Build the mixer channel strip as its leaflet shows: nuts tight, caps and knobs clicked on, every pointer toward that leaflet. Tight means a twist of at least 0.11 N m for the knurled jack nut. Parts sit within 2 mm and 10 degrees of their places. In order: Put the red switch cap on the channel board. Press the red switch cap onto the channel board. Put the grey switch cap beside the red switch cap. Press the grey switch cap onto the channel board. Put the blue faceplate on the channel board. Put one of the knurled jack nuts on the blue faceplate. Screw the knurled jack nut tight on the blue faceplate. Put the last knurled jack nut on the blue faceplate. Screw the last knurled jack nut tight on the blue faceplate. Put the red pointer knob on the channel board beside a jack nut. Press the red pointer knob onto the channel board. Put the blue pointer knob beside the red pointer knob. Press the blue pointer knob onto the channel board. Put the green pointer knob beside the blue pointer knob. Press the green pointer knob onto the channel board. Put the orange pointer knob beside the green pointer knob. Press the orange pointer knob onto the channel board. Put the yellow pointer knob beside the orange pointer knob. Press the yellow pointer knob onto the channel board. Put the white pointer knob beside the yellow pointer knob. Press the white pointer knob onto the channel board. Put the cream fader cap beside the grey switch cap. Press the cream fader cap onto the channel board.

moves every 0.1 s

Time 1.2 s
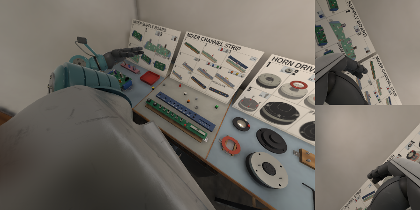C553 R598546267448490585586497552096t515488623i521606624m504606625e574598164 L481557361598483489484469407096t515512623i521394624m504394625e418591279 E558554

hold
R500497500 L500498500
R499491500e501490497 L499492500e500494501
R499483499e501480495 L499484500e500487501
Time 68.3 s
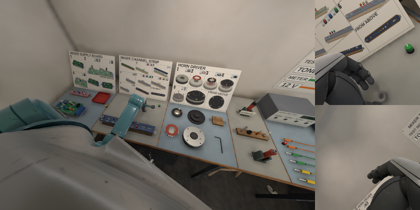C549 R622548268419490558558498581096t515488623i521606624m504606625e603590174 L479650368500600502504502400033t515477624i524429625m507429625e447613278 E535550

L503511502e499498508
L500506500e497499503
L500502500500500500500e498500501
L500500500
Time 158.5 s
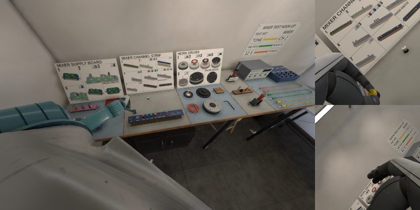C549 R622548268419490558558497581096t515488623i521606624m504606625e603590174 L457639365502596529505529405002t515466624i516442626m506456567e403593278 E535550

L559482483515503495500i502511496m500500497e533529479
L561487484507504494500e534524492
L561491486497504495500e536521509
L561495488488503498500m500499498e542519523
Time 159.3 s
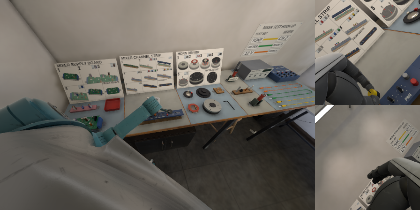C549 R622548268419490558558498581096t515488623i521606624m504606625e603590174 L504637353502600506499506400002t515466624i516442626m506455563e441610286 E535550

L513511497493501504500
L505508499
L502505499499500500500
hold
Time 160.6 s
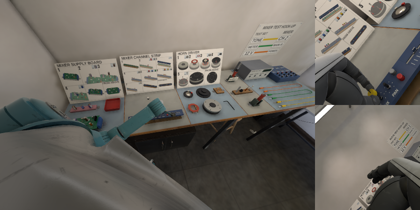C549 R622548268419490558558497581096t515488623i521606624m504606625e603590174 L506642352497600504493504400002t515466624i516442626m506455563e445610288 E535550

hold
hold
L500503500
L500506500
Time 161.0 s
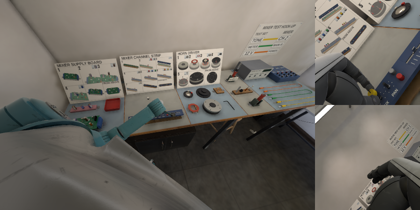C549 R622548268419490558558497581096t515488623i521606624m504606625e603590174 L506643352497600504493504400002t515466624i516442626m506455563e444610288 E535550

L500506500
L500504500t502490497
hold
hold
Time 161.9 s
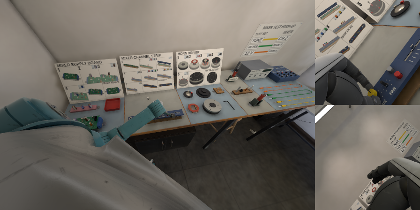C549 R622548268419490558558497581096t515488623i521606624m504606625e603590174 L506644352497600504493504400005t516468624i516440626m506455563e444610287 E535550

Lt500502500i500498500
Lt500504500i500496500
Lt500503500i500495500m500500502
Lt499501500m500499504
Li499498500m500500505
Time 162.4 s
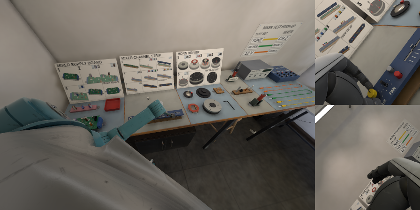C549 R622548268419490558558497581096t515488623i521606624m504606625e603590174 L506644352497600504493504400011t516471624i516435626m506455565e444610287 E535550

L500498500m500502508
L500491500498500498500m500502506
L500484501496500497500m500500502
L499487501m500500502
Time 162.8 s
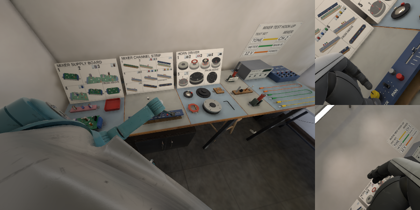C549 R622548268419490558558497581096t515488623i521606624m504606625e603590174 L506641352500600501493501400010t515471624i515434626m506456572e445610288 E535550

Lm500500502
L500500500499500500500t500501500
Lm500500502
hold
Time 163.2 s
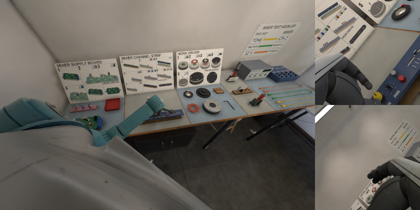C549 R622548268419490558558497581096t515488623i521606624m504606625e603590174 L506640352500600500493500400011t515472624i515434626m507457574e445610289 E535550

L500500501500500499500
L499498505500500495500
L498496508500500492500
L499497510500500494500e493497504
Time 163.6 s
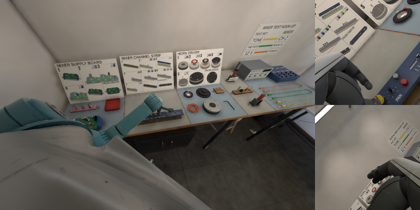C549 R622548268419490558558497581096t515488623i521606624m504606625e603590174 L506639354506600500493500400011t515472624i515434626m507457574e443610289 E535550

L500501510500500497500
L501505507
L500507502
L500509500
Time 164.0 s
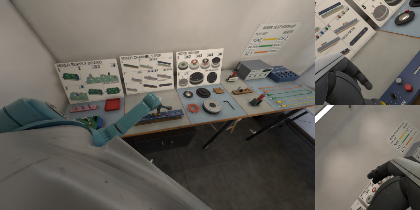C549 R622548268419490558558497581096t515488623i521606624m504606625e603590174 L506641357509600499493500400011t515472624i515434626m507457574e443609290 E535550

L499512499
L498514499t500499500
L498516499
Lt501500501
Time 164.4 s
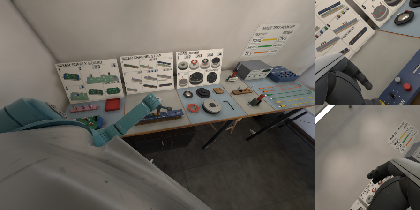C549 R622548268419490558558497581096t515488623i521606624m504606625e603590175 L506641358510600500493500400011t514472624i515434626m507457574e442609290 E535550

L498516500
Lt501500501
hold
L498514499
L499502499
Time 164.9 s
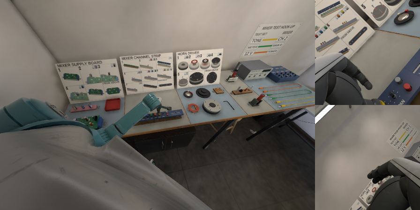C549 R622548268419490558558497581096t515488623i521606624m504606625e603590175 L506641358510600499493500400011t515472624i515434626m507457574e443609291 E535550

L500491500
L501489501
hold
L500498499
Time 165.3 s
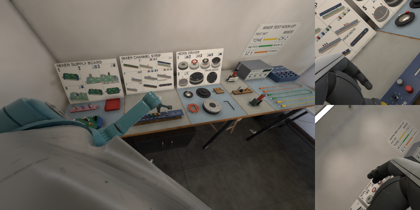C549 R622548268419490558558497581096t515488623i521606624m504606625e603590175 L506638357509600499493500400011t515472625i515434626m507457574e443609290 E535550

hold
L499499502501500500500t500502500i500498500
L495493508507501497500t500504500i500496500
L489488518515502494500i500497500
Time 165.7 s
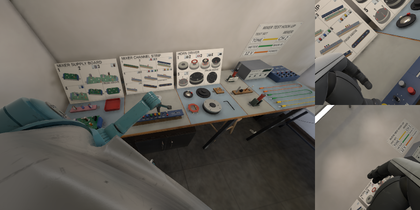C549 R622548268419490558558497581096t515488623i521606624m504606625e603590174 L505637358510599503493504400013t515473625i515433626m507457575e441609290 E535550

L480491533524503493500
L473497545528504495500e467493494
L471505553519506501500e473487514
L472511557504507508500
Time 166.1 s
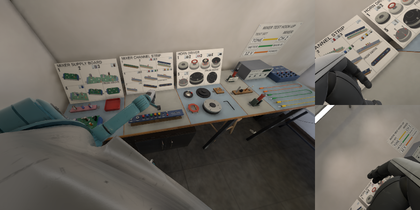C549 R622548268419490558558497581096t515488623i521606624m504606625e603590175 L498635374518593532489534407016t515475625i515431626m507457575e430606290 E535550

L474518558488507512500
L476524554477507513500
L481525540477505510500
L487524525483503506500
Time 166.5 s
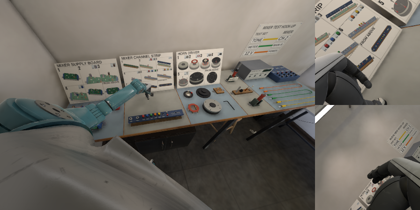C549 R622548268419490558558497581096t515488623i521606624m504606625e603590174 L486645398503600509474509404016t515475625i515431626m507457575e433593313 E535550

L494520511491501503500
L498513503496500501500
L500507500
L500502500
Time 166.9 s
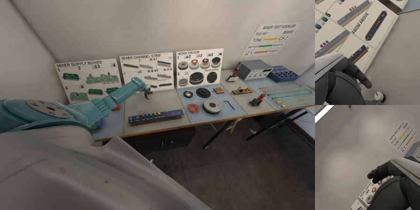C549 R622548268419490558558497581096t515488623i521606624m504606625e603590174 L484651400500600500473500404016t515475625i515431626m507457575e438591318 E535550

hold
hold
L501506499t500496500i500503500
L502511498t500493500i500506500
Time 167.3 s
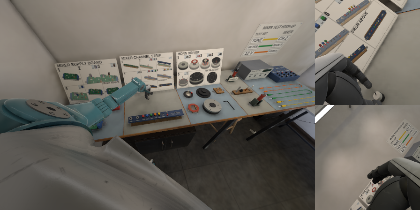C549 R622548268419490558558497581096t515488623i521606624m504606625e603590174 L485652400500600500473500404014t515474625i515433626m507457575e438591317 E535550

L501512499i500506500
L500509500t500495500i500506500
L500505500t500495500i501506500
Lt500495500i501506500
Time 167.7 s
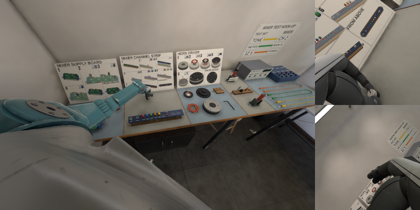C549 R622548268419490558558497581096t515488623i521606624m504606625e603590174 L485655400500600500473500404004t515467625i516440626m507457575e440592317 E535550

Lt500499500i501503500
Lt500496498i500505498m500500499
Lt501492497i501509497m500500497
Lt501488496i501511496
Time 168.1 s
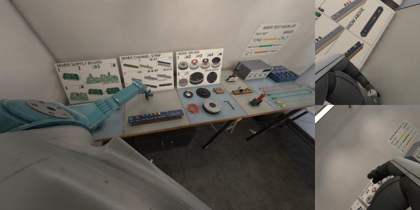C549 R622548268419490558558497581096t515488623i521606624m504606625e603590174 L485655400500600500473500404003t515467624i516441626m507456573e439592317 E535550

L500498500t501489497m500500497
L502488497501500500500t501489497m500500497
L504477493503498499500m500500497
L511468480507494498500m500500497
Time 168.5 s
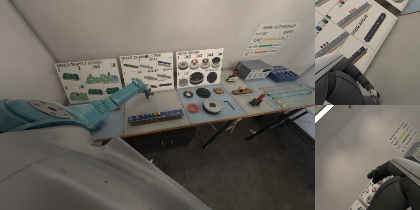C549 R622548268419490558558497581096t515488623i521606624m504606625e603590174 L486649398501600503476503403002t515466624i516442625m507456569e437592316 E535550

L520464466510490496500
L526467455511486494500m500500497
L529475449509484493500
L531483447503483494500t502489497m500500497
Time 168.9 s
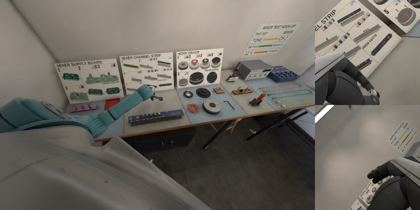C549 R622548268419490558558497581096t515488623i521606624m504606625e603590175 L497636379507598518496518402002t515466624i516442625m507456566e434601303 E535550

L533489448496483496500
L534497449490483500500m500500497e543515485
L533504453486484503500e547510491
L525509464487488504500
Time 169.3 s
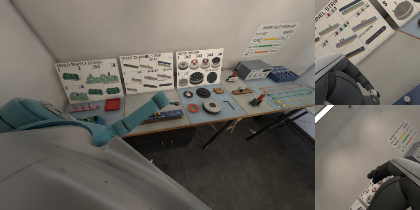C549 R622548268419490558558497581096t515488623i521606624m504606625e603590175 L510636358504600505520504402002t515466624i516442625m507456563e449608295 E535550

L517513476491492504500
L509512488495496503500
L504509495
L501506499
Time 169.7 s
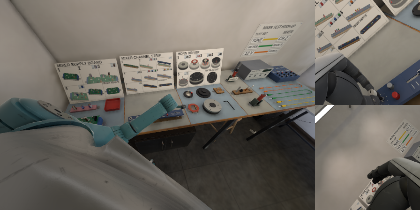C549 R622548268419490558558497581096t515488623i521606624m504606625e603590174 L513640353501600499525499403002t515466624i516442625m507456563e457609293 E535550

hold
hold
hold
L500500499502491499500
L500500499504483499500
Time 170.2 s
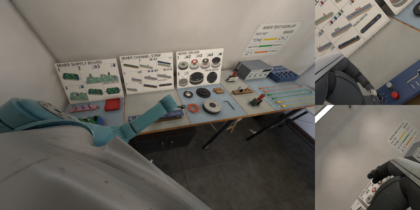C549 R622548268419490558558497581096t515488623i521606624m504606625e603590174 L513640353501600500529500404002t515466624i516442625m507456563e458609292 E535550

L500501499503487500500
L500501500501495500500
L500502500
L500503500
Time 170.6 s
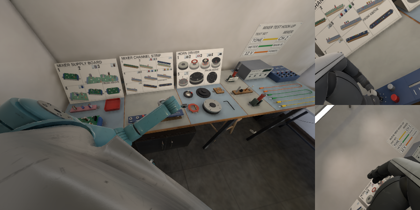C549 R622548268419490558558497581096t515488623i521606624m504606625e603590174 L513641353502600503541502409002t515466624i516442625m507456563e461609291 E535550

L500504500
L500503500t503490497m500499500
L500502500
hold
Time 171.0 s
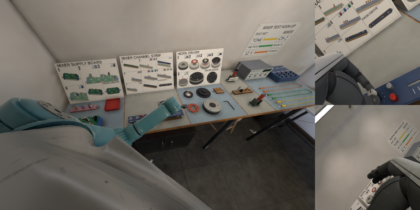C549 R622548268419490558558497581096t515488623i521606624m504606625e603590174 L513642353502600503540502409002t516466624i516442625m507455563e461609291 E535550

hold
hold
L500503500500504500500
L500506500500507500500
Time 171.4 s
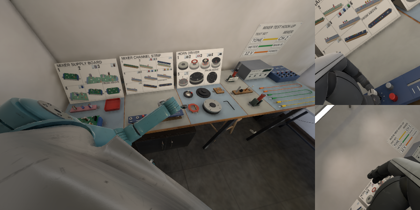C549 R622548268419490558558497581096t515488623i521606624m504606625e603590174 L513643353502600503539502408002t516466624i516442625m507455563e460609291 E535550

L500505500500506500500e490499504
L500503500e493498506
Le497499504
hold
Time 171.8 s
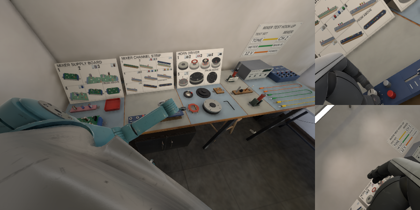C549 R622548268419490558558497581096t515488623i521606624m504606625e603590174 L513644353502600503534502406002t516466624i516442625m507455563e457609292 E535550

hold
hold
Lt501495499i501505499
Lt500499500i500500501
